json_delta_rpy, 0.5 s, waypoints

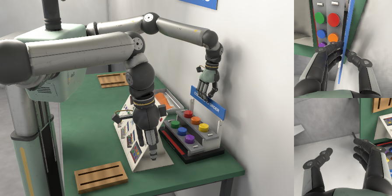R 499 -369 1131, 13 4 -99, -31 95 0, 55, tips 0 -37 145, 23 35 147, 0 36 147, -23 35 146. L 697 187 1053, -5 -3 -100, 83 55 -6, 0, tips 0 11 145, 23 -6 146, 0 -7 146, -23 -8 147. Base. Camera 584 -1048 1617, -13 89 -43, 99 15 1

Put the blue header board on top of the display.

{"right": {"position": {"x": 0.0, "y": 0.6, "z": 0.2}, "rotation": {"roll": -0.1, "pitch": 0.0, "yaw": 0.0}, "thumb": {"thumb_x": 0.0, "thumb_y": -1.0, "thumb_z": 0.0}, "index": {"index_x": 0.0, "index_y": -0.1, "index_z": 0.1}, "middle": {"middle_x": 0.0, "middle_y": -0.5, "middle_z": 0.5}, "ring": {"ring_x": 0.0, "ring_y": 0.2, "ring_z": -0.2}}, "left": {"position": {"x": -0.6, "y": -2.1, "z": -2.7}, "thumb": {"thumb_x": 0.0, "thumb_y": -16.3, "thumb_z": -7.2}, "index": {"index_x": 0.0, "index_y": 11.7, "index_z": -5.8}, "middle": {"middle_x": 0.0, "middle_y": 15.0, "middle_z": -8.0}, "ring": {"ring_x": 0.0, "ring_y": 8.3, "ring_z": -3.3}}, "base": {"forward": -0.4, "left": 0.6, "turn_left": 0.0}}
